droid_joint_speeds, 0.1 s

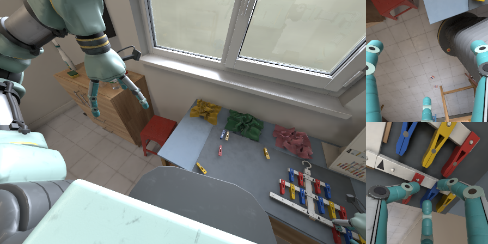R joints 42 92 -84 102 -126 62 -74, 256 -595 39, -3 -15 -99, -22 -96 15, 35, tips 0 -22 143, 24 14 146, -24 14 146. L joints 108 62 -72 125 -121 146 -79, 339 302 418, 0 0 -100, 0 -100 0, 142, tips 0 82 147, 71 -41 147, -71 -41 147. Torso joints 385. Base. Camera 96 27 676, 62 18 -76, 28 -96 0

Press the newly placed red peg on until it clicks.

[0.08, 0.17, 0.11, 0.17, 0.02, 0.21, -0.13, 0.76, 0.000, 0.026, -0.015, -0.030, -0.010, -0.010, 0.030, -0.010, -0.010, 0.00, 0.01, 0.00, 0.00, 0.00, 0.00, -0.01, 0.00, 0.000, 0.000, 0.000, 0.000, 0.000, 0.000, 0.000, 0.000, 0.000, 0.000, 0.000, 0.000, 0.00]
